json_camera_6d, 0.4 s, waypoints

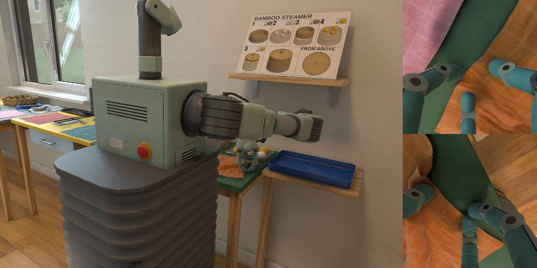R 196 150 1178, 6 97 24, -5 24 -97, 31, tips 0 -53 147, 6 3 147, -8 5 147. L 3 109 1298, -12 94 33, 88 -6 47, 36, tips 0 33 147, 15 -8 147, -23 -16 147. Base. Camera 484, 3 -96 -28
{"right": {"position": [0.196, 0.150, 1.178], "rotation": [0.997, -0.044, -0.060, -0.047, 0.243, -0.969], "gripper": 0.031, "thumb": [0.000, -0.053, 0.147], "index": [0.006, 0.003, 0.147], "middle": [-0.008, 0.005, 0.147]}, "left": {"position": [0.003, 0.109, 1.298], "rotation": [-0.461, -0.346, 0.817, 0.879, -0.057, 0.472], "gripper": 0.036, "thumb": [0.000, 0.033, 0.147], "index": [0.015, -0.008, 0.147], "middle": [-0.023, -0.016, 0.147]}, "base": [0.000, 0.000, 0.000]}

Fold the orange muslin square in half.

{"right": {"position": [0.195, 0.152, 1.180], "rotation": [0.997, -0.043, -0.058, -0.046, 0.237, -0.970], "gripper": 0.028, "thumb": [0.000, -0.064, 0.147], "index": [0.001, 0.000, 0.147], "middle": [-0.001, 0.001, 0.147]}, "left": {"position": [0.005, 0.111, 1.299], "rotation": [-0.458, -0.348, 0.818, 0.881, -0.053, 0.471], "gripper": 0.026, "thumb": [0.000, 0.034, 0.147], "index": [0.007, -0.004, 0.147], "middle": [-0.017, -0.009, 0.147]}, "base": [0.000, 0.000, 0.000]}
